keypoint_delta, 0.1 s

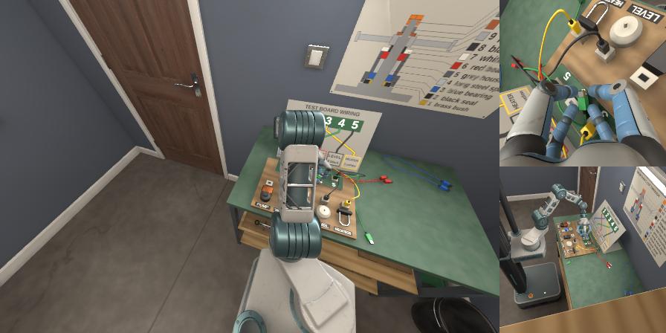R 319 636 441, 52 81 -27, -74 59 34, 32, tips 0 -25 157, 26 0 157, 0 26 157, -26 0 157. Base. Head 20 52. Camera 706, 0 79 61, 100 0 0

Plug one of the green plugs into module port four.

R500500502492506504508494497t500504498i493500498m500493498r507500498 B500500500
